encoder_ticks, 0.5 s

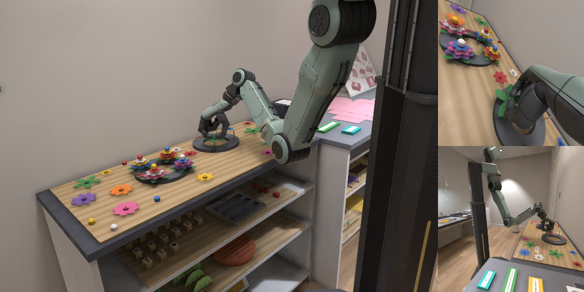R joints 64 20 106 29 -100 -40, 414 -432 62, 0 0 -100, 98 -20 0, 1, tips 22 42 129, 24 70 131, 8 53 80, -13 50 71. Torso joints 575. Base. Camera 324 800 514, 6 -93 -37, -100 -4 -6
2775,2279,3250,2379,913,1588,1,22,42,129,24,70,131,8,53,80,-13,50,71,575,0,0,2048

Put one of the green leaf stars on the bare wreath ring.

2776,2268,3240,2378,931,1578,0,22,45,128,25,66,129,8,53,80,-14,50,71,575,0,0,2048
